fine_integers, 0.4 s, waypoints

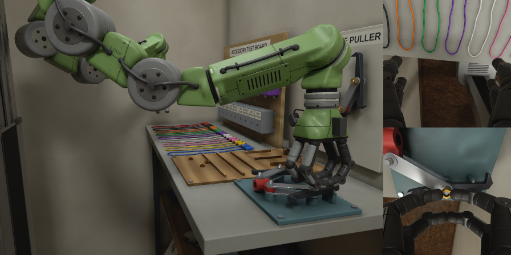R 544 -405 45, 0 -8 -100, 100 1 0, 8, tips 18 -12 130, 18 12 130, -18 6 130, -18 -6 130. L 393 355 119, 0 0 -100, 0 -100 0, 126, tips 18 74 147, 18 -74 147, -18 -74 147, -18 74 147. Base. Camera 153 -828 259, 30 94 -18, 95 -31 -1
54400,-40480,4546,21686,21964,-890,772,1845,-1201,12996,1842,1171,12995,-1842,629,12962,-1842,-598,12964,39299,35482,11903,-31407,1,23,12610,1842,7400,14657,1842,-7408,14653,-1842,-7409,14653,-1842,7407,14654,0,0,0

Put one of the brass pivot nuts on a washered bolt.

52990,-39782,4354,29768,9147,-1242,0,1846,-973,12870,1842,667,12774,-1842,300,12789,-1842,-196,12757,39303,35484,11902,-31408,1,24,12610,1842,7400,14657,1842,-7408,14653,-1842,-7409,14653,-1842,7407,14654,4,3,2
